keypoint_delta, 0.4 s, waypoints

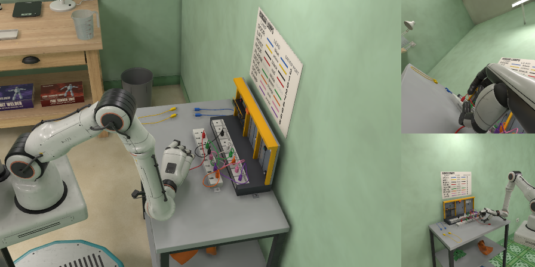R -34 1169 1205, 25 58 77, 8 -81 58, 10, tips 24 44 155, 25 89 157, 9 62 105, -14 57 94, -30 55 85. Base. Camera 2033, 3 65 76, 100 -4 0

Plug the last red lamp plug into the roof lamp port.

R536494490416523481400529486t500500500i500500500m500500500r500500500l500500500 B500500500
